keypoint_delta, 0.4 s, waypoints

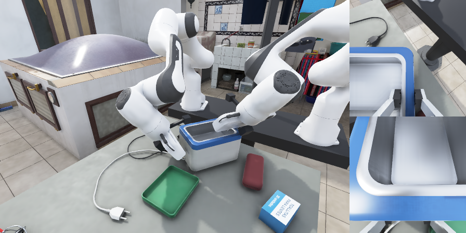R 9 415 550, 57 79 22, 35 0 -94, 45. L 216 356 591, -21 80 56, 93 0 36, 20. Camera 475, 0 46 89, 100 1 0

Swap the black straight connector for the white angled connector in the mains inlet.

R465505489523490469497489539 L500500500481500493517500506
